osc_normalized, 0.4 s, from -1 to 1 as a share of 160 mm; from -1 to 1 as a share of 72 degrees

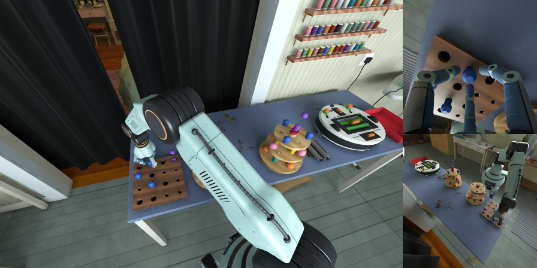R 556 167 46, 0 0 -100, -26 -97 0, 40, tips 0 -29 146, 24 14 146, -24 14 146. Base. Camera 41 170 745, 58 -34 -74, -51 -86 0

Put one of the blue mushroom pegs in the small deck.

[0.001, 0.000, -0.003, 0.000, 0.000, 0.000, 0.56, 0.000, 0.033, 0.000, -0.021, -0.013, -0.001, 0.027, -0.014, -0.001, 0.000, 0.000, 0.000]
